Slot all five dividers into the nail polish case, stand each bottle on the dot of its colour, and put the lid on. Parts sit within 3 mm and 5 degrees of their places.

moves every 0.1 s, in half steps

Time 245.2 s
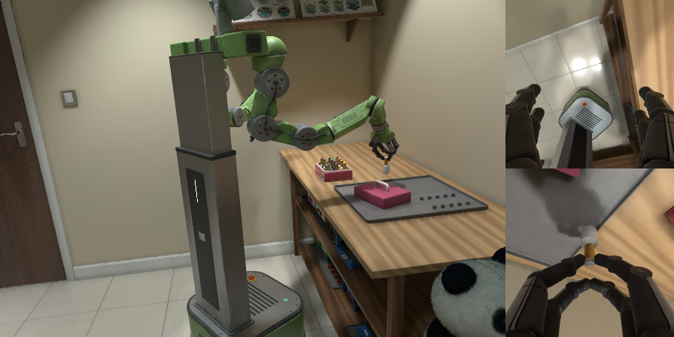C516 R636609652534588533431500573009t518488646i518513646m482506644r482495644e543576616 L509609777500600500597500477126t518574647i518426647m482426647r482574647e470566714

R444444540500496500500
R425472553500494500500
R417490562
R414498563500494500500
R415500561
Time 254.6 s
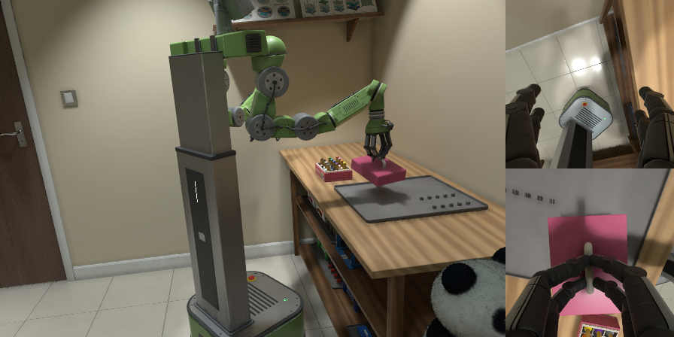C516 R618603623503600492406500467000t518495644i518505644m482510646r482489646e544566615 L509609777500600500597500477126t518574647i518426647m482426647r482574647e470566714

R504496609502512501500
R497496609502512501500t500514491
R484496605501512498500t500508495i500485492m500477488r500524488
R471498604501512498500t500501499i500495497m500486494r500515494
R458498602503512499500t500494501i500505501m500496498r500505498
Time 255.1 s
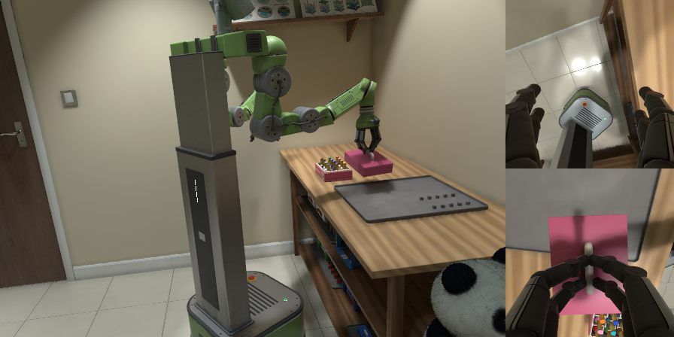C516 R615603652502600491402500478000t518493644i518505644m482511646r482488647e546562624 L509609777500600500597500477126t518574647i518426647m482426647r482574647e470566714

R449498596502512501500
R445498593502512501500t500496501m500495498
R443498592502512501500t500506497i500491496m500483493r500517492
R440498592503512499500t500516493i500479489m500472486r500528485
R440498592502510501500t500518490i500475485m500468481r500532481
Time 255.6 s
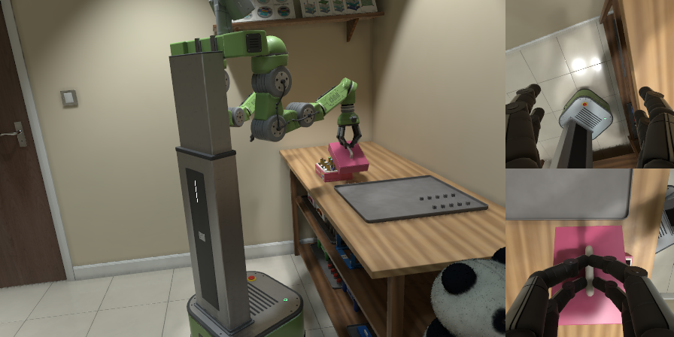C516 R600603677501600491401500489000t518494643i518504642m482510646r482489646e542558633 L509609777500600500597500477126t518574647i518426647m482426647r482574647e470566714

R443500592502508501500t500512494i500483490m500472485r500529484
R444504590t500505498i500492496m500482491r500519491
R449520579t500497501i500502501m500491496r500509496
R460534562t500494502i500507503m500496499r500505499
R476540535m500495498r500505498
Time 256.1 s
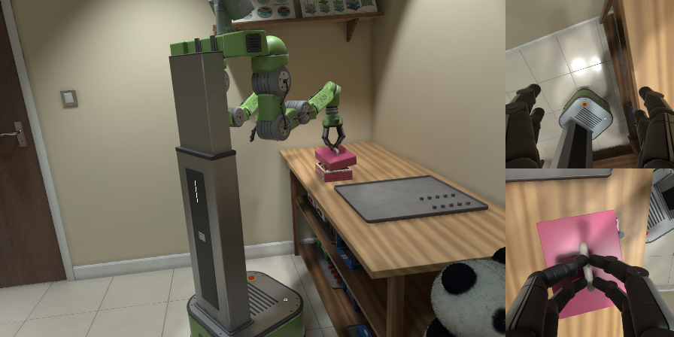C516 R588608698501600491400500491002t518490644i518508644m482509646r482491646e540557643 L509609777500600500597500477126t518574647i518426647m482426647r482574647e470566714

R492536509t500501500i500499500m500490496r500510496
R498522496m500494497
Rt500505498i500494497m500494497r500507497
Rt500504499i500494498m500493497r500507497
Rt500504498i500494497m500492496r500508496
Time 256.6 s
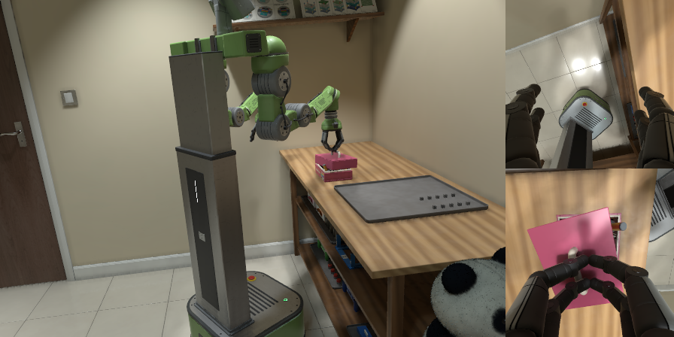C516 R587612698501600492400500491000t518492644i518506643m482506644r482494644e540559643 L509609777500600500597500477126t518574647i518426647m482426647r482574647e470566714

Rt500498503i500503504m500500502r500500502
Ri500503503
Rt500499502i500502503
Rt500495501i500506501m500506501r500492501
R501490498498498499500t500490500i500511500m500511500r500485500
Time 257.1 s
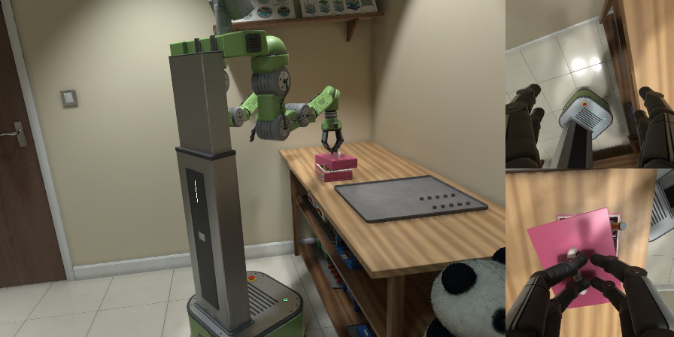C516 R587612698501600492400500491006t518488647i518510647m482510647r482492646e540559643 L509609777500600500597500477126t518574647i518426647m482426647r482574647e470566714

R503482499497494501500t500490500i500512500m500512500r500481500
R510482507498486503500
R517490511496478507500t500497500i500504500r500496500
R517494514494474506500r500502500
R517498514495476504500
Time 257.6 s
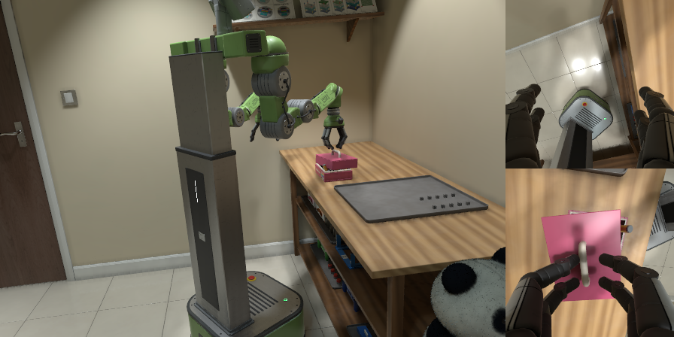C516 R591609701499599488403496475025t518480647i518520647m482520647r482478646e544556648 L509609777500600500597500477126t518574647i518426647m482426647r482574647e470566714

R510498507
R503498499500496500500
hold
R498498496500500500500
hold
hold
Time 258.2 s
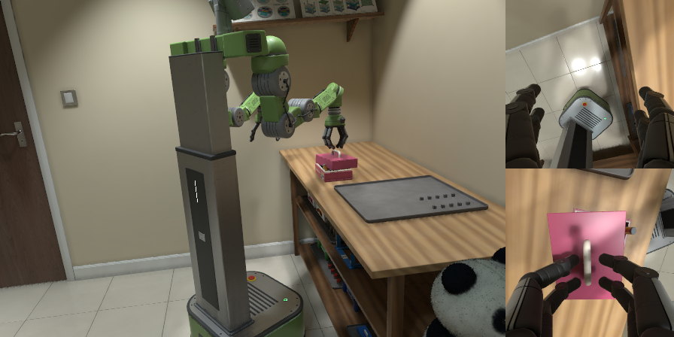C516 R591609702498599487404495471025t518479647i518520646m482520647r482479646e545556649 L509609777500600500597500477126t518574647i518426647m482426647r482574647e470566714

hold
hold
R501510498
R503520499499500502500
R503526499
R502522501
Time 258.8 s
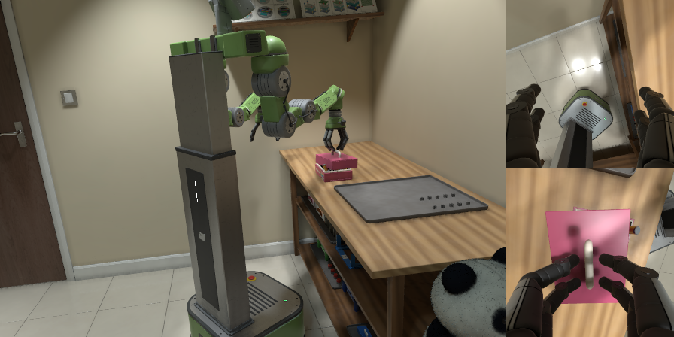C516 R592613702498599486404494471025t518479647i518520646m482520647r482479646e546557650 L509609777500600500597500477126t518574647i518426647m482426647r482574647e470566714

R498514499
hold
hold
hold
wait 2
R501500498
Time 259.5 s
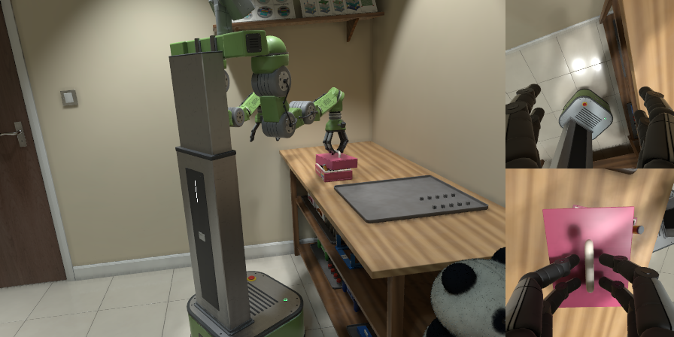C516 R592614702498599486404494471025t518479647i518520646m482520647r482479646e546558650 L509609777500600500597500477126t518574647i518426647m482426647r482574647e470566714

hold
hold
hold
R499500494t500505500i500495500m500494500r500504500
R497502493
Rt500505500m500494500r500504500
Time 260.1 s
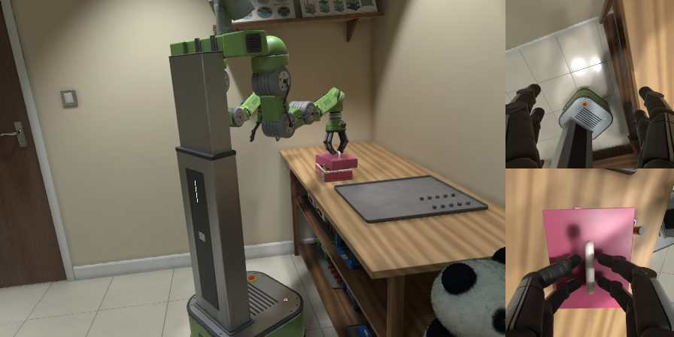C516 R592615702498599486404494471018t518483647i518517647m482517647r482482646e546559650 L509609777500600500597500477126t518574647i518426647m482426647r482574647e470566714

R499500497t500505500i500495500m500494499r500504500
Rt500505500i500495500m500494499r500504500
Rt500505500i500495500m500494500r500504500e502526501
Rt500500499i500495500m500499500r500504500e502528501
Ri500500499m500501500r500504501
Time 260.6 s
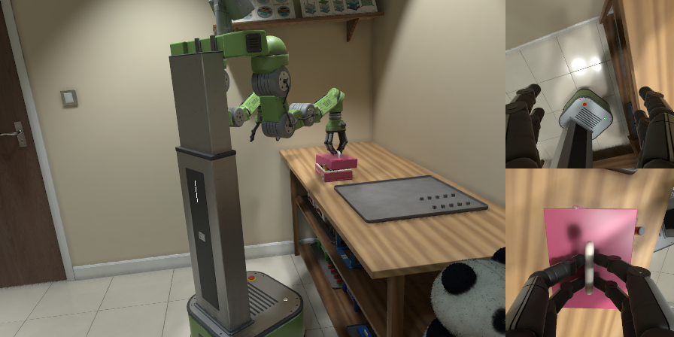C516 R592615702498599486404494471009t518487647i518513647m482511647r482486647e546561650 L509609777500600500597500477126t518574647i518426647m482426647r482574647e470566714

Rt500507498i500492497m500492497r500507498
Rt500516494i500481491m500480490r500519491
Rt500523490i500470484m500469483r500529483
Rt500522488i500468481m500468481r500530482
hold
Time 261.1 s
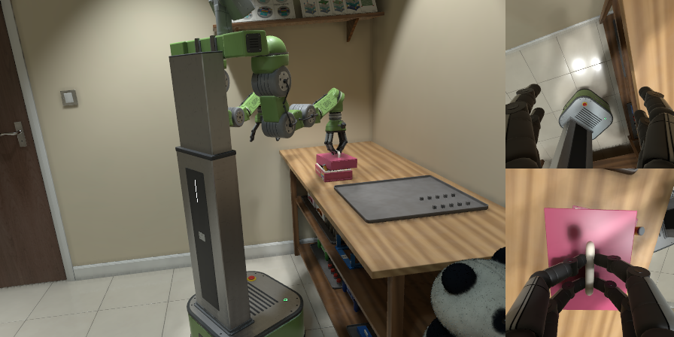C516 R592615702498599486404494471006t518490646i518512646m482509646r482489646e546561650 L509609777500600500597500477126t518574647i518426647m482426647r482574647e470566714

Rm500470482
hold
hold
R499488497503500499500
R499476497
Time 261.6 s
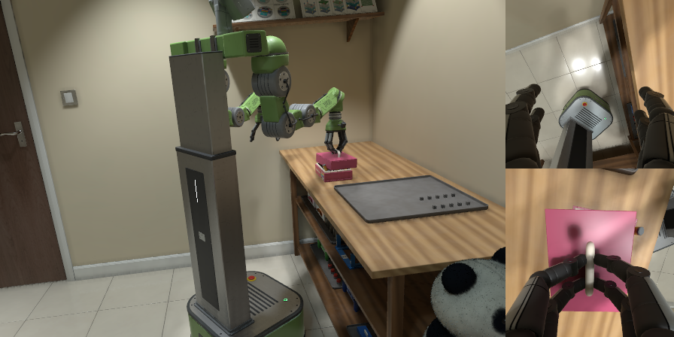C516 R592614702498599487404494471005t518490646i518512646m482509646r482489646e546561650 L509609777500600500597500477126t518574647i518426647m482426647r482574647e470566714

R499468497
R498466499
R498464499504500498500
R499466497506500494500
R498468496506500494500
